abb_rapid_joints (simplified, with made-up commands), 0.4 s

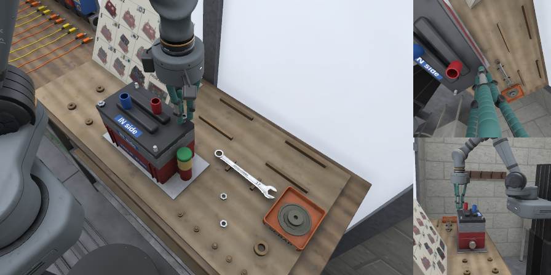R joints -45 73 19 113 -15 56 -142, 459 -44 1049, 0 0 -100, 99 16 0, 15. Torso joints 835. Base. Camera 155 -365 1560, 46 37 -81, 65 -76 2
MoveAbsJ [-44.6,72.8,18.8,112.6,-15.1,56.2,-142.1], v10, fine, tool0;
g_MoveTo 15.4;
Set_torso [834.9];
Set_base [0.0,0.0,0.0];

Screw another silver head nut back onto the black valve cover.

MoveAbsJ [-44.8,73.0,19.2,112.9,-14.9,55.4,-141.9], v10, fine, tool0;
g_MoveTo 0.0;
Set_base [0.0,-0.1,0.0];
